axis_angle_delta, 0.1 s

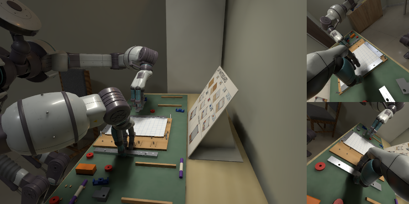R 704 -230 813, -1 0 -100, 3 100 0, 20, tips 21 37 153, 29 78 155, 6 78 155. L 695 88 875, 1 1 -100, 13 99 1, 32, tips 21 -32 153, 30 -85 154, 6 -84 154. Base. Camera 933 -871 1242, -16 93 -34, 99 16 -4

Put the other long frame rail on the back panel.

right position: 0.0 -0.1 0.4; rotation: -1.00 -0.04 0.07 0.3; gripper: 0.6; thumb: 0.1 1.1 -0.3; index: 0.0 -0.8 -0.2; middle: 0.0 -0.3 -0.1
left position: -0.6 3.0 0.7; rotation: 0.02 0.01 -1.00 16.5; gripper: 3.2; thumb: 0.0 0.1 0.0; index: 0.0 0.2 0.0
